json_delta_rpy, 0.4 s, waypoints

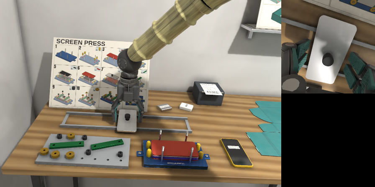R 855 -120 30, -2 0 -100, -48 -88 1, 86. Base. Camera 172 249 533, 76 -47 -46, -49 -87 7

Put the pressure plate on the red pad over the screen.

{"arm": {"position": {"x": 0.5, "y": 0.0, "z": -3.2}, "rotation": {"roll": 0.0, "pitch": -0.1, "yaw": 0.0}, "grip": 0.58}}
